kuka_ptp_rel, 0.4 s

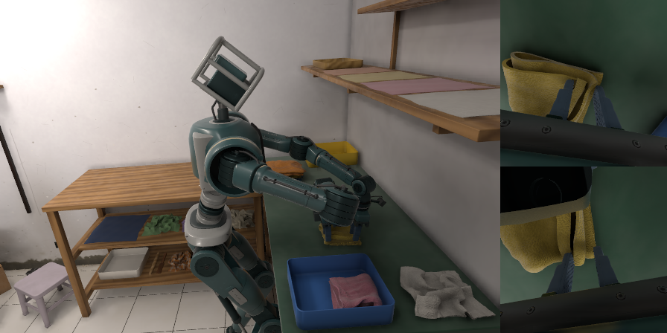R joints 77 38 -104 117 -114 71 -90, 372 -106 38, 9 6 -99, -10 -99 -7, 30. L joints 77 -20 -102 39 90 -82 -126, 471 -120 36, -8 8 -99, -12 -99 -7, 30. Torso joints 391. Base. Camera 40 -1087 723, 6 93 -36, 99 -9 -7

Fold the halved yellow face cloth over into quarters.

R: PTP_REL {A1 1.31, A2 -0.40, A3 -1.20, A4 0.10, A5 0.61, A6 4.54, A7 0.62}
L: PTP_REL {A1 -0.86, A2 0.07, A3 2.62, A4 -0.31, A5 0.70, A6 2.60, A7 -0.86}
